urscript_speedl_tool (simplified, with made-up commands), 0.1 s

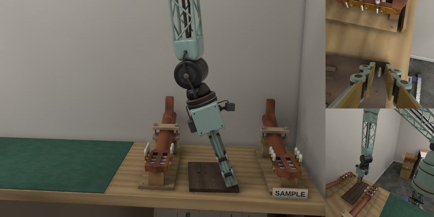R 204 471 1264, 36 93 -2, -5 0 -100, 24. Camera 513, 0 20 98, 100 -1 0

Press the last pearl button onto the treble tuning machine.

speedl(in_tool([0.000, 0.000, 0.000, 0.00, 0.00, 0.00]), a=5)
rq_move(255)
